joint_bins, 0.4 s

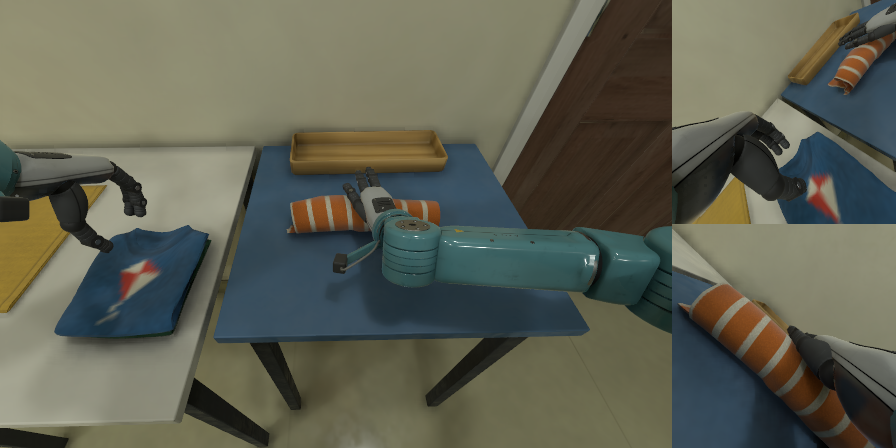R joints 86 28 -91 112 7 -78 88, 612 -54 1, 40 4 -92, 91 8 40, 29, tips 54 105 73, 27 144 97, 4 153 102. L joints -28 100 55 134 74 -66 50, 485 302 129, -1 0 -100, -99 14 1, 49, tips 15 -15 124, 21 -79 125, 4 -79 125. Torso joints 135. Base. Head 1 48. Camera 228 1 423, 67 1 -74, 2 -100 0

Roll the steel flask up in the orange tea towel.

131 120 135 93 136 153 116 82 129 128 129 128 128 128 128 128 128 128 128 128 128 128 128 128 132 128 128 128 128 128 128 128 128 128 128 128 128 128 128 128
